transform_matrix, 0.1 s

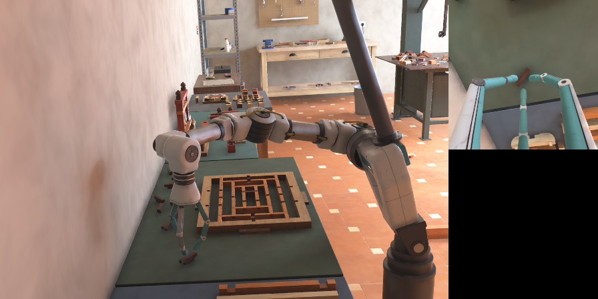R 709 176 51, 4 -1 -100, -73 68 -3, 30, tips 0 -21 199, 18 11 200, -19 11 200. Base. Camera 549 1380 710, 3 -96 -29, -100 -1 -6
matrix: -0.683 -0.729 0.041 0.709 -0.730 0.683 -0.006 0.176 -0.024 -0.034 -0.999 0.051; gripper: 0.030; thumb: 0.000 -0.021 0.199; index: 0.018 0.011 0.200; middle: -0.019 0.011 0.200
base: 0.000 0.000 0.000

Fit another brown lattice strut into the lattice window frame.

matrix: -0.683 -0.729 0.041 0.709 -0.730 0.683 -0.006 0.176 -0.023 -0.034 -0.999 0.046; gripper: 0.031; thumb: 0.000 -0.022 0.199; index: 0.018 0.011 0.199; middle: -0.018 0.011 0.200
